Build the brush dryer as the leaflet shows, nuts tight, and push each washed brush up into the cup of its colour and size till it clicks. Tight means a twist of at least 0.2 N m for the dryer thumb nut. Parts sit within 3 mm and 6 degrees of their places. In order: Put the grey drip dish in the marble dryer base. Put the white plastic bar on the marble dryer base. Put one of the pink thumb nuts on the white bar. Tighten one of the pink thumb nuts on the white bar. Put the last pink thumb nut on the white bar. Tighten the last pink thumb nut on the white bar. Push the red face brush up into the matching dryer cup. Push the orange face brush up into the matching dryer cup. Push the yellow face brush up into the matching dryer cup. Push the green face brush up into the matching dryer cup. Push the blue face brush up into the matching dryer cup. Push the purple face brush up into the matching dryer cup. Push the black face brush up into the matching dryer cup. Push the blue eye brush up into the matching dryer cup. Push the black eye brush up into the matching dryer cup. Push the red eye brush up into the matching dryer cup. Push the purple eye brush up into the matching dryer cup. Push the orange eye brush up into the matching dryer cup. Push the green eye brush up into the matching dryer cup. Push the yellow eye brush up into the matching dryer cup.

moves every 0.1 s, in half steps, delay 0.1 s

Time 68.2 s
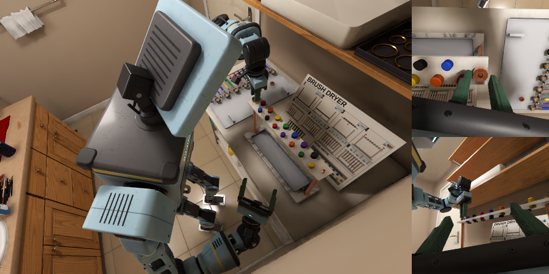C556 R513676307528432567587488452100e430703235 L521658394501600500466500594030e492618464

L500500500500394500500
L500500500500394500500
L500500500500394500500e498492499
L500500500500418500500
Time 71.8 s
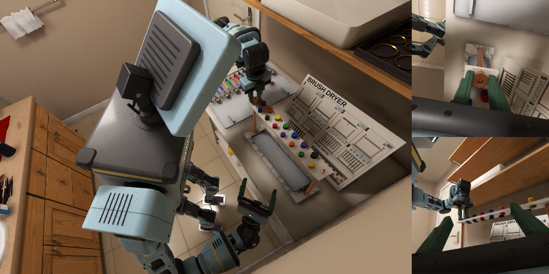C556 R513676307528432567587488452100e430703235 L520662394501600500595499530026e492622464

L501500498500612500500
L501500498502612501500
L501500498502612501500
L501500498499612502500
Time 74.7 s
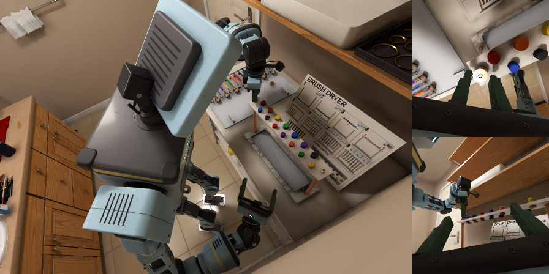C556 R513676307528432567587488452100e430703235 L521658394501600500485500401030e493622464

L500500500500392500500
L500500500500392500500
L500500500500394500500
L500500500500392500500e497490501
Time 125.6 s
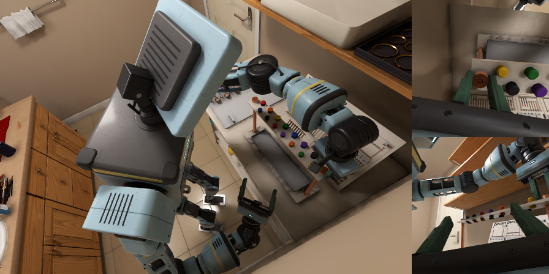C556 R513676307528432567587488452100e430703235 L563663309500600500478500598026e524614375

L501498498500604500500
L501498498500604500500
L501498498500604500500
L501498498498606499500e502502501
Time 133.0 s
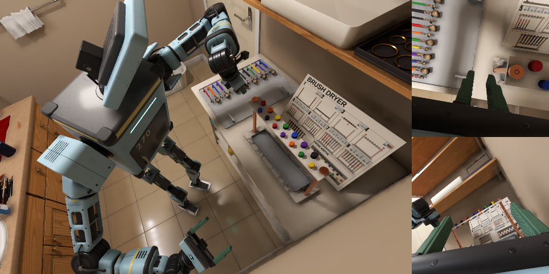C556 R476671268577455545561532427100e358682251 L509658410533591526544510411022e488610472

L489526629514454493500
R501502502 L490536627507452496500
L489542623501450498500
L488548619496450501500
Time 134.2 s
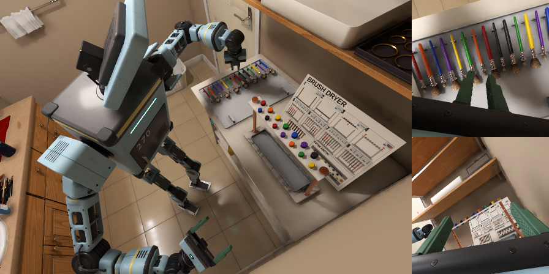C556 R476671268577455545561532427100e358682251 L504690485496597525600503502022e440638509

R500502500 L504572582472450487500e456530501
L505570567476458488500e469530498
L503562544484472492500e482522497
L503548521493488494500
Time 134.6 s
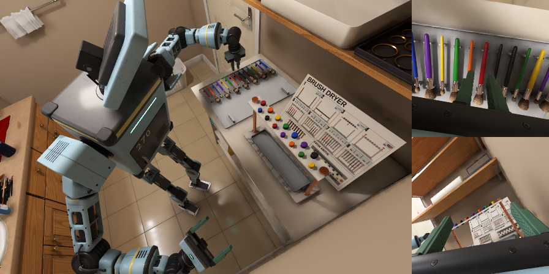C556 R476671268577455545561532427100e358682251 L505706503499600503592500538022e429645510

L503528505
L502510501500500500500
L501500498
hold
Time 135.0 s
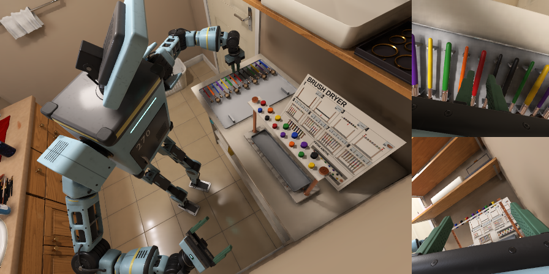C556 R476671268577455545561532427100e358682251 L505713506500600500590500544022e429646510

hold
hold
L502500499
hold
hold
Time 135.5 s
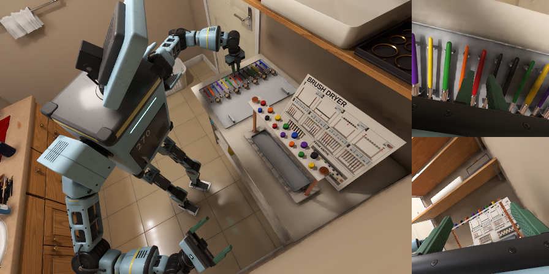C556 R476671268577455545561532427100e358682251 L505713505500600500590500543022e429646510

L501500498
hold
hold
L501516496
L502530492501500498500
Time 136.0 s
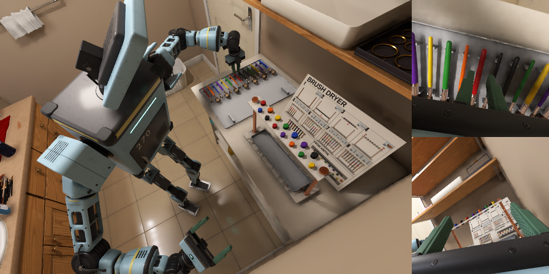C556 R476671268577455545561532427100e358682251 L505713505500600500590500543022e429646510

L502542492
L502544494e507506498
L501540496e511510497
L501532498
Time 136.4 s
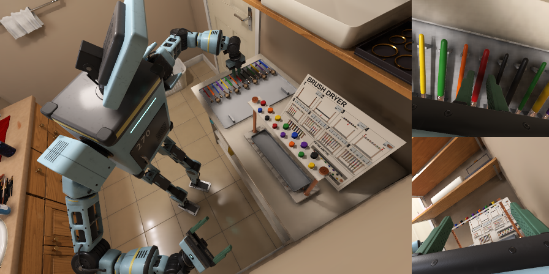C556 R476671268577455545561532427100e358682251 L506721503501600500590499543022e431646510

L500518500
hold
hold
L500500500500500500478
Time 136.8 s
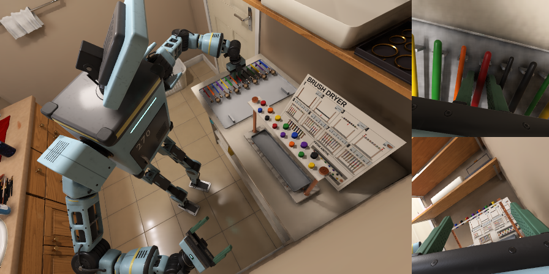C556 R476671268577455545561532427100e358682251 L506725503501600500590499543022e432647509

hold
hold
hold
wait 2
L500478500
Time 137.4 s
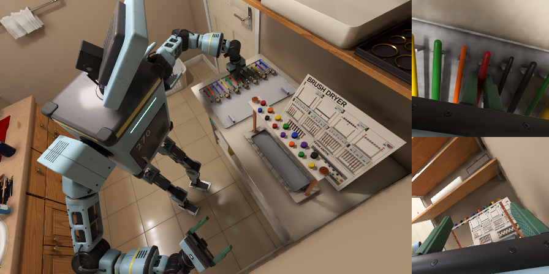C556 R476671268577455545561532427100e358682251 L506725503501600500590499543011e432647509

L501456498
L501444488498502499500
L503446472496504499500e494502500
L508466444495510497500e498504499
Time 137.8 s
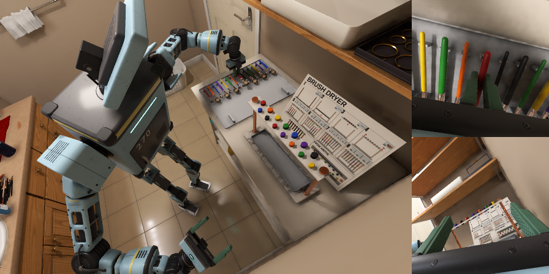C556 R476671268577455545561532427100e358682251 L506717502502600500590499543011e430646510

L513488419494514492500e511500499
L517498397495520488500e515500498
L518500383494524482500e521488499
L520498377496526476500e526462505
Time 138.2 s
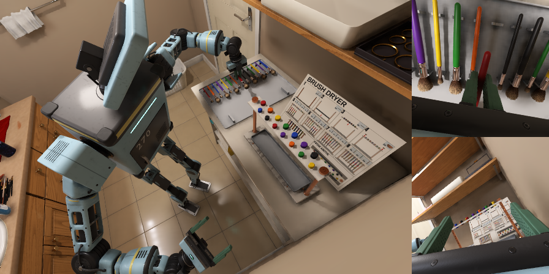C556 R476671268577455545561532427100e358682251 L508713486507600496594495533011e432646509

L518498376501528471500e543446503
L518492375507532467500e554450498
L516490374512536462500e565462488
L516488376517538457500e578474479
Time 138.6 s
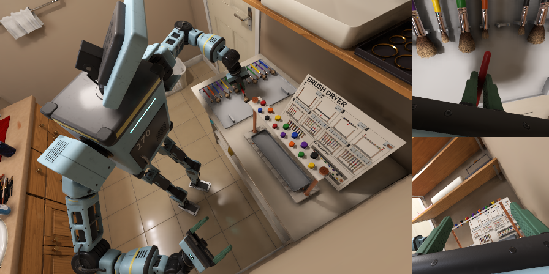C556 R476671268577455545561532427100e358682251 L512712459526596494596475513011e441636509

L513484377525540453500e596480465
L509478385532540448500e610492450
L510472391533538445500e614508435
L506470396535540439500e614526420
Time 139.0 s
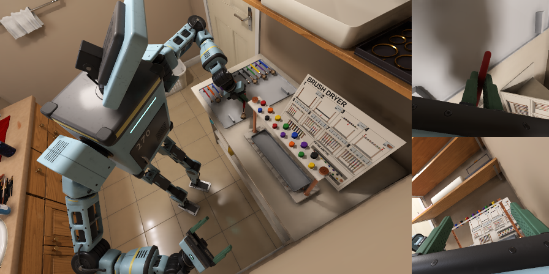C556 R476670268577455545561532427100e358682251 L514708433556583498580445478011e461632501

L501462395536542433500e607544408
L496456404533542428500e581558412
L492452413525540428500e552562427
L488452418521538427500e530566442
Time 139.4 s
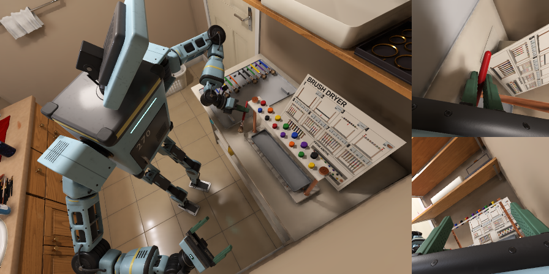C556 R476671268577455545561532427100e358682251 L514701411587548492536426443011e482641483

L485450422518536424500e512572455
L482446419519528420500e502580453
L481446414526512418500e499592440
L488450418537486429500e492596426
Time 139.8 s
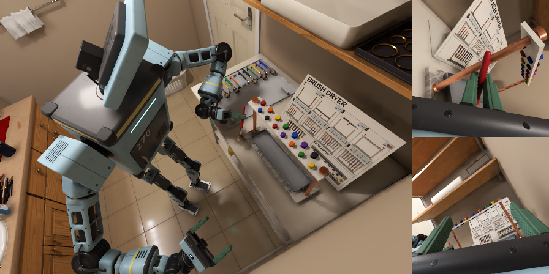C556 R476671268577455545561532427100e358683251 L510690393596498471478430432011e486656471

L498464435548458452500e484598417
L507476456550438482500e472598416
L513490474548428506500e458596415
L515498489538430522500e441592418
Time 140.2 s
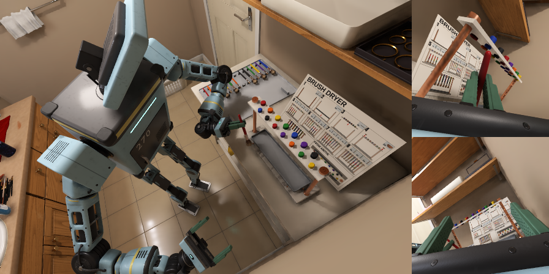C556 R476671268577455545561532427100e358682251 L508682378595470490479465409011e482678453

L515504498527436530500e424592420
L514508504521442532500e416582418
L513508507515448531500e422562418
L517506513509458527500e436542428
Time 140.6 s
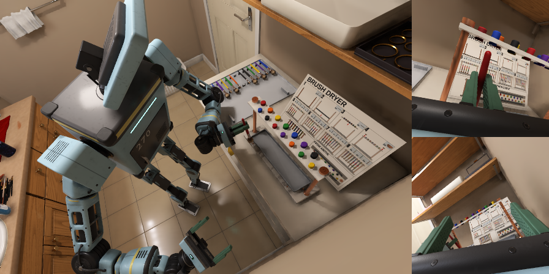C556 R476671268577455545561532427100e358682251 L511682377594487532531489406011e467697436

L535506526503472519500e453526457
L551504534501486513500e469516486
L560500540501494504500e477510502
L560500538e479510509
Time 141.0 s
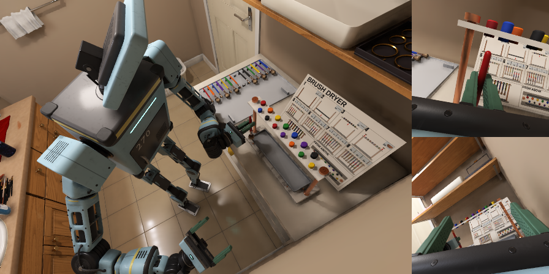C556 R476671268577455545561532427100e358682251 L518683382585499553553499415011e456704426

L553498534e483508508
L541498525e486506505
L522498512e494502500
hold
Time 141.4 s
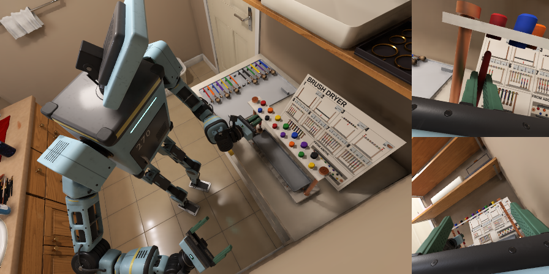C556 R476671268577455545561532427100e358682251 L530683390584499554554500416011e452705427

hold
hold
L504488501
L506478500
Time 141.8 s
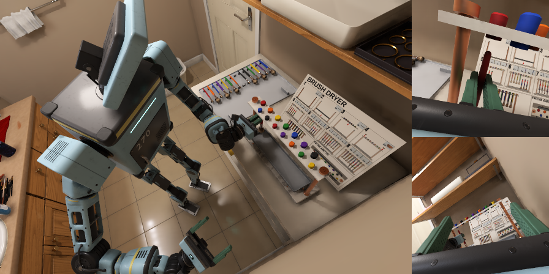C556 R476671268577455545561532427100e358682251 L531683390584499554554500416011e451705427

L504470499
L502470501
L500468500
L500472500
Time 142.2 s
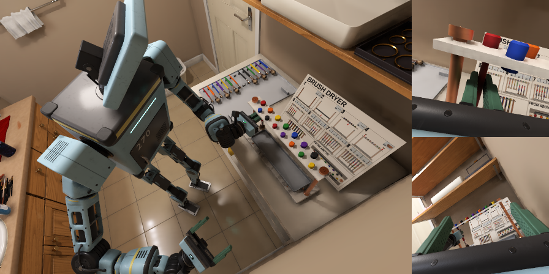C556 R476671268577455545561532427100e358682251 L531677390584499554554500416011e453705426

L500478500
L500484500
L500490500
hold
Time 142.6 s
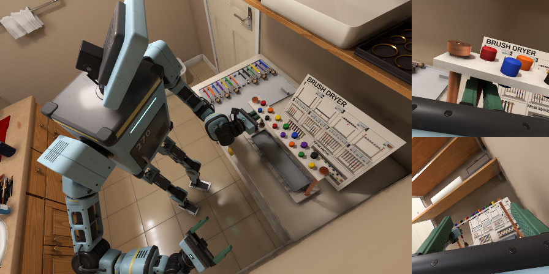C556 R476671268577455545561532427100e358682251 L531673390584500554554500416011e455704425

hold
hold
L500496500
L500498500
L499500498
L497500497
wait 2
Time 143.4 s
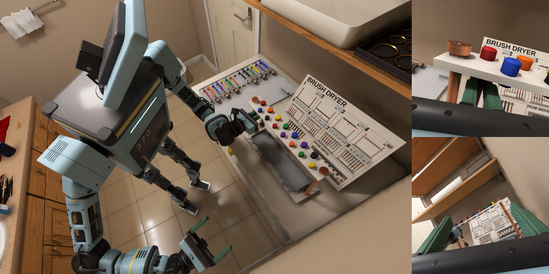C556 R476671268577455545561532427100e358682251 L531673390584499554554500416011e455704425

hold
L497500497500500500515
L497500497500500500507
hold
hold
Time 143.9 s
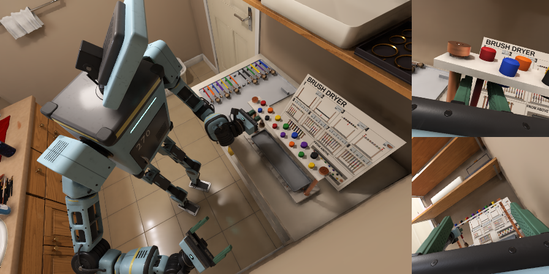C556 R476671268577455545561532427100e358682251 L531673390584499554554500416018e455704424

hold
hold
L489502493
L470502482e469512477
L447504466e448518460
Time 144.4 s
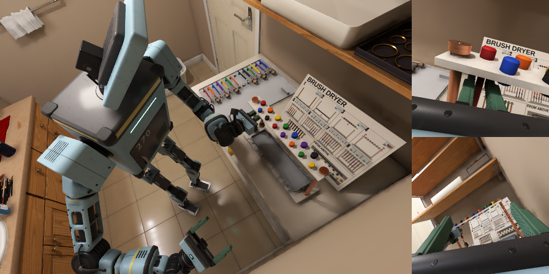C556 R476671268577455545561532427100e358682251 L530673389584499554554500416018e454704424

L426506452498500499500e429520446
L428512460491502502504e431516457
L446522486481502503500e438514478
L470540521463504507500e429514496
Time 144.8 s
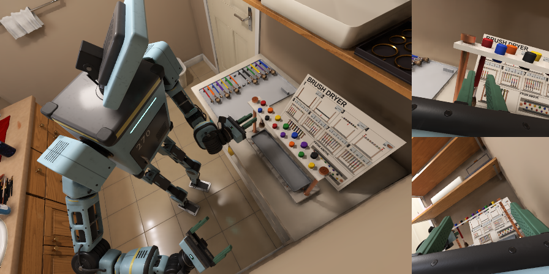C556 R476671268577455545561532427100e358682251 L516675381585501553553498415022e440708415

L485560550445504513500e423516517
L487576573429502517500
L487588588418496522500
L486588593417492526500
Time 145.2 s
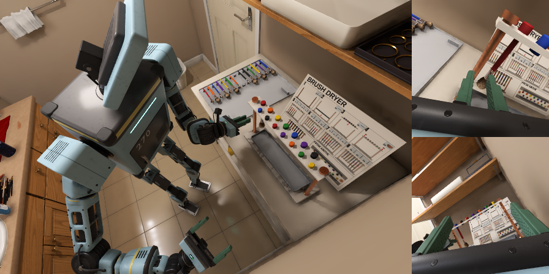C556 R476671268577455545561532427100e358682251 L512687390585529545552471420022e425711419

L486584593421486527500
L486578593426482528500
L487570596432480530500
L486558602439480528500
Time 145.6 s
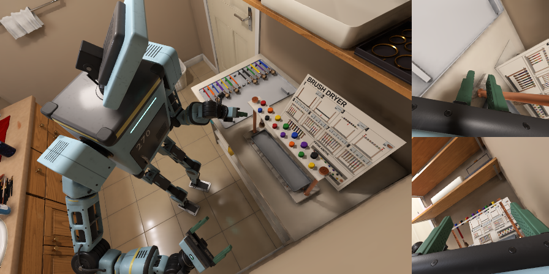C556 R476671268577455545561532427100e358682251 L509706411571566523568444452022e412712427

L482542607442480524500
L472526608446478523500
L449510607451478529500
L430496602458478535500e518496565
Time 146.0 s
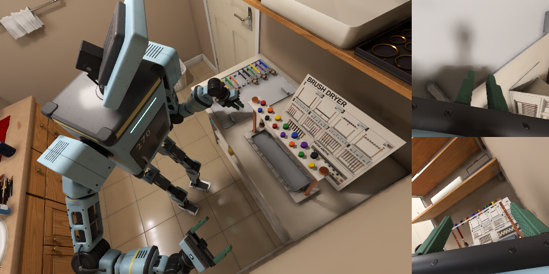C556 R476671268577455545561532427100e358682251 L506715434554584500584446489022e411711433

L417488598467476539500e504484604
L408484598479474542500e473460650
L403480595491472543500e443430673
L399478594500472541500e427408661
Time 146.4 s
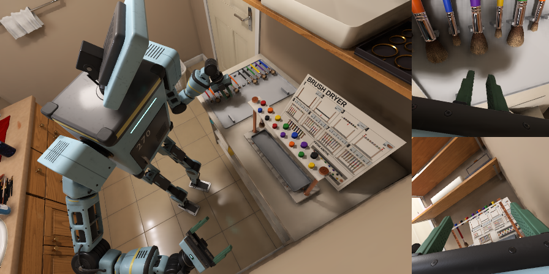C556 R476671268577455545561532427100e358682251 L489713456531594485594471516022e410708454

L400476590507472537500e424400627
L408480582511472530500e424402592
L424486569513476522500e430412564
L443500551513484514500e442426541
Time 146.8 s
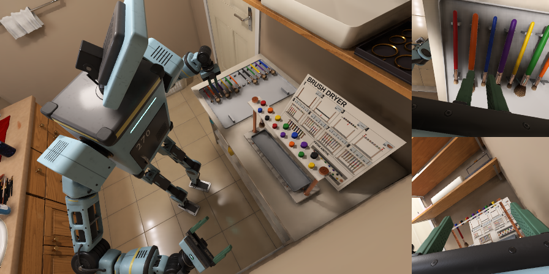C556 R476671268577455545561532427100e358682251 L468709476507599493593496536022e394687482

L468522529509492506500e457446522
L486530513503496503500e472466511
L497520503e488486505
hold
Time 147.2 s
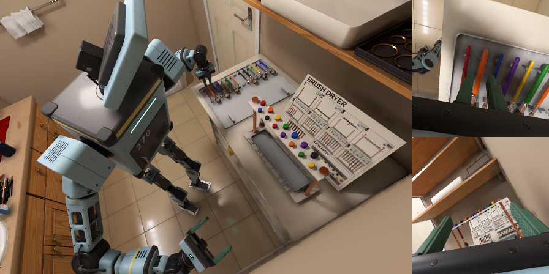C556 R476671268577455545561532427100e358682251 L460712483501600500590499544022e385675488

L500500500
hold
L501504498
L506518493502500501500e501484513
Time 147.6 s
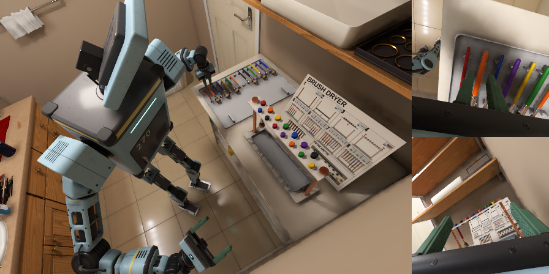C556 R476671268577455545561532427100e358682251 L460712483501600500590499544022e384675489

L509532490e502478517
L506540491
L503542495
L502538499
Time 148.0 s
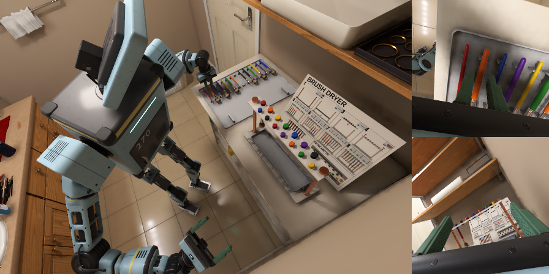C556 R476670268577455545561532427100e358682251 L462718482501600501590499544022e385672491

L502526501
L500514500
hold
L500500500500502500500
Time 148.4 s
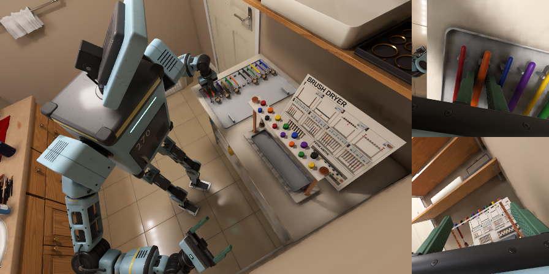C556 R476671268577455545561532427100e358682251 L462725482501600500590499544022e385674489

L500500500500502500478
hold
hold
hold
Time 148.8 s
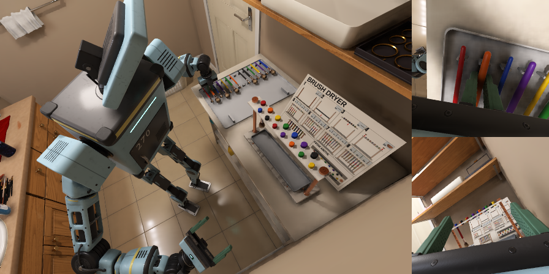C556 R476671268577455545561532427100e358682251 L462725482501600500590499543011e385674490

hold
hold
L500476500
L501452498e505474522
L509442490498502499500e514462535
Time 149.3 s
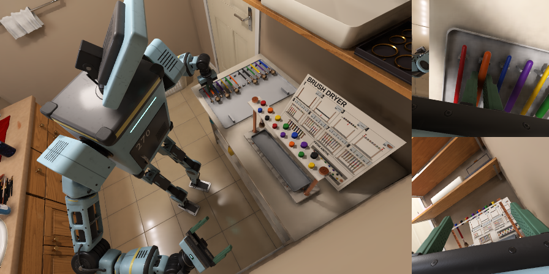C556 R476671268577455545561532427100e358682251 L462721482501600500590499543011e385673490

L518448480496506499500e525476529
L534470457493512496500e540498521
L550494435489518493500e554514516
L566504412486524490500e575524513
